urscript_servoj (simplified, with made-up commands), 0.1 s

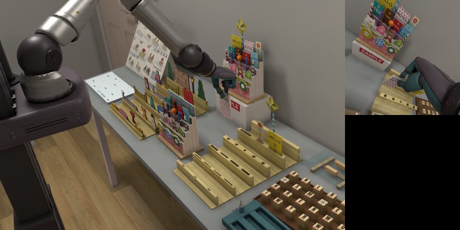R joints -35 69 -35 92 -37 -24 68, 649 107 228, 10 1 -100, 99 9 10, 0, tips 15 35 125, 17 52 126, 6 44 66, -10 41 59, -21 40 54. Torso joints 960. Base. Camera 81 -1037 917, 25 82 -51, 92 -36 -13
servoj([-0.6188, 1.2005, -0.6137, 1.6136, -0.6468, -0.4142, 1.1914])
rq_move(255)
set_thumb([0.015, 0.035, 0.125])
set_index([0.017, 0.052, 0.126])
set_middle([0.006, 0.044, 0.066])
set_ring([-0.010, 0.041, 0.059])
set_little([-0.021, 0.040, 0.054])
set_torso([0.960])
set_base([0.000, 0.000, 0.0000])

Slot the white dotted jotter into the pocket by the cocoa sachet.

servoj([-0.7707, 1.0724, -0.6649, 1.7923, -0.6022, -0.4033, 1.1806])
set_thumb([0.016, 0.045, 0.122])
set_index([0.018, 0.045, 0.123])
set_middle([0.006, 0.044, 0.065])
set_ring([-0.010, 0.041, 0.058])
set_little([-0.021, 0.041, 0.052])
set_base([0.000, 0.000, -0.0003])
